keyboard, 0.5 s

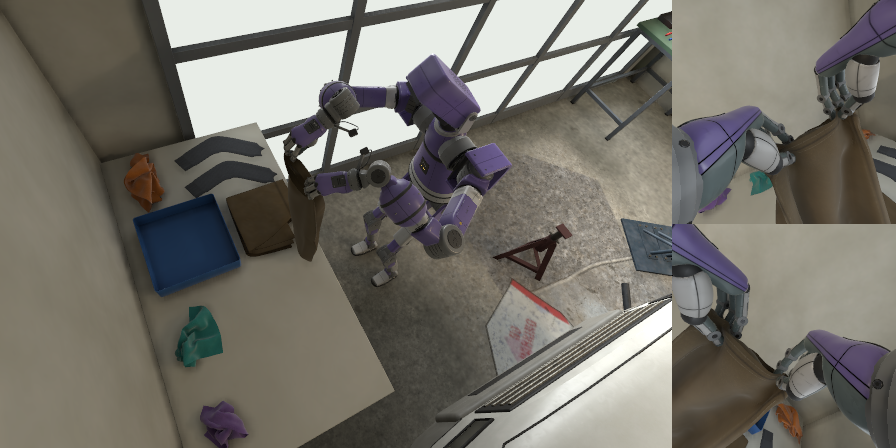R 10 957 745, -35 93 -3, -71 -29 -64, 0, tips 17 47 121, 26 57 126, 3 53 124, -13 50 122. L 70 986 644, -46 87 19, 85 38 36, 0, tips 21 -44 123, 30 -57 126, 4 -54 124, -12 -51 121. Base. Camera 1469, 13 87 47, 99 -15 0

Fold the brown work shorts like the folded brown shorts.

B -8 86 0.0
